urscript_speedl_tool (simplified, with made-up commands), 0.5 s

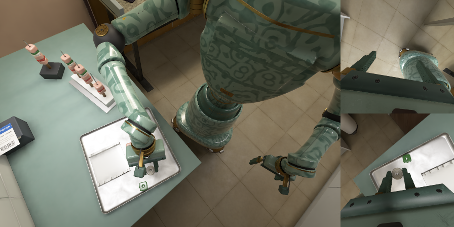R -41 582 49, 10 90 -43, -98 0 -22, 29. L 458 740 62, 0 100 0, -84 0 54, 110. Base. Camera 1413, 4 91 41, 100 -5 0

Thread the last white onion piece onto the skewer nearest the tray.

right: speedl(in_tool([-0.142, 0.058, -0.175, -0.24, -0.01, 0.52]), a=5)
right: rq_move(197)
left: speedl(in_tool([0.000, 0.000, 0.000, 0.00, 0.00, 0.00]), a=5)
left: rq_move(0)
set_base([0.000, 0.000, 0.000])
